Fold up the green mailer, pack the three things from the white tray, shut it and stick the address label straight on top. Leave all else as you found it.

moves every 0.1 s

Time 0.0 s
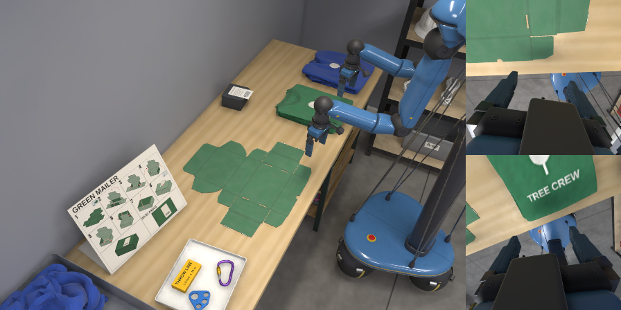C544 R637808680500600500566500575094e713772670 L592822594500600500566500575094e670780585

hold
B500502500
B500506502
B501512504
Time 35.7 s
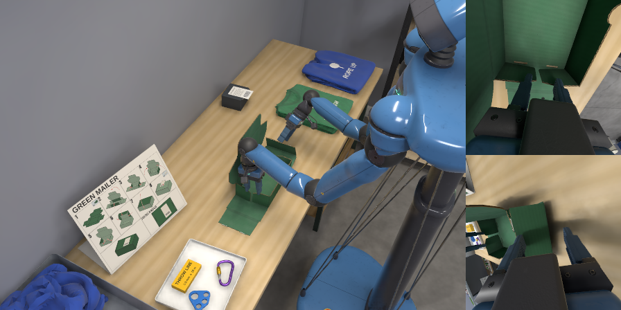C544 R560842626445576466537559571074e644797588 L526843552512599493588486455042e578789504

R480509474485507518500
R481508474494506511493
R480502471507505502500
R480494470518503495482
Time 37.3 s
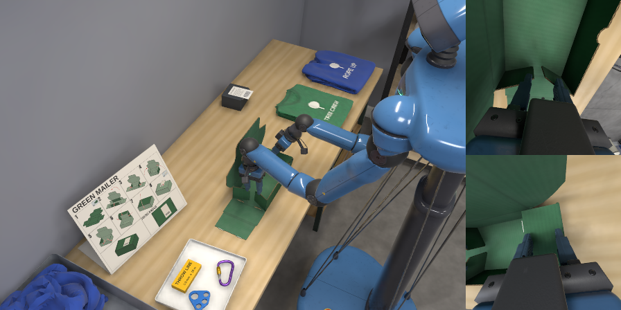C544 R547839605450586511546516587044e651799574 L525843553511599494588487454043e578789504

L494504502
R499504500501500498500
hold
R502504500
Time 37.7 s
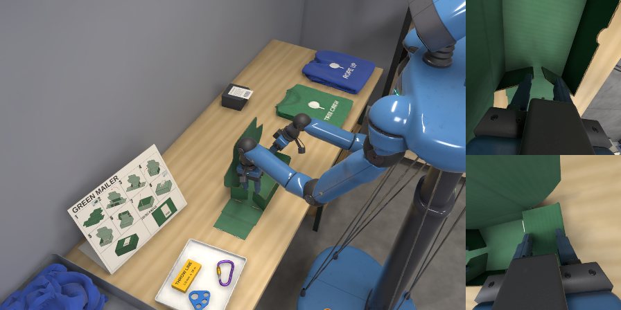C544 R545840606450586511546516587046e650799575 L525843553511599494588487454043e577789504

hold
hold
R501503501502499496511 L500504500500500501500
R501502502503499494524
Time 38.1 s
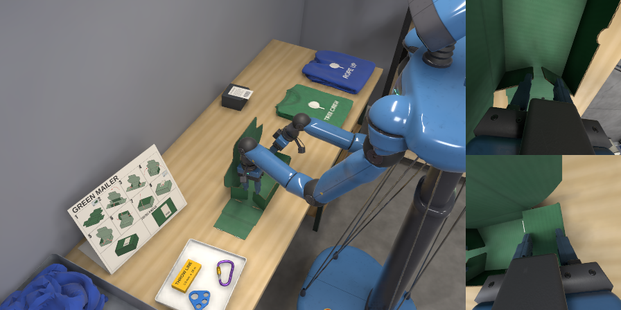C544 R545840606451586512546514588046e649799575 L525843553511599494588488454043e578789504

R502503504 L500505500501500501500
R504503507501500498536 L500507500
R504504508500500499500 L500509500
R503504507499500500500 L501511500
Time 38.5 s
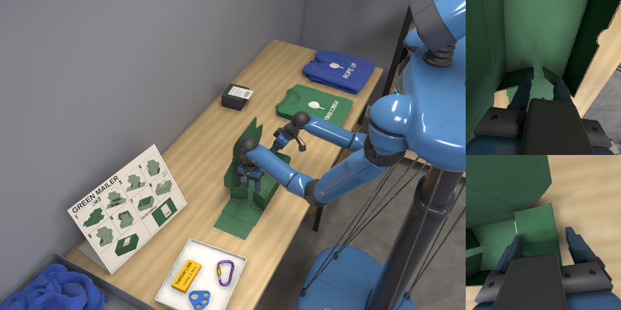C544 R547840608453588512546513588082e649799575 L524843553509599495588489454042e578790504

R502505506497500501500
R503506507494500502500
R502509505489500505500
R500511502483500508500
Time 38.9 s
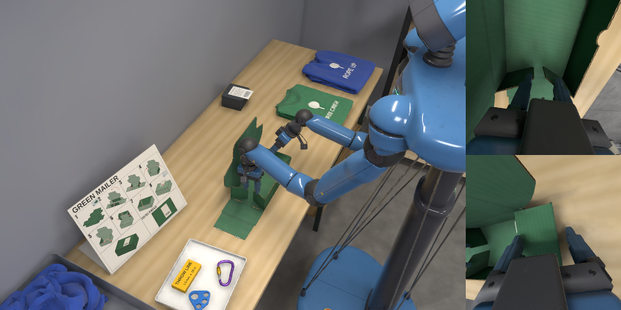C544 R548842610447585499544529585082e650799576 L524843554510599495588489454042e578789504

R499512500479500509500
R499511500480500509500
R499508500488500506500
hold
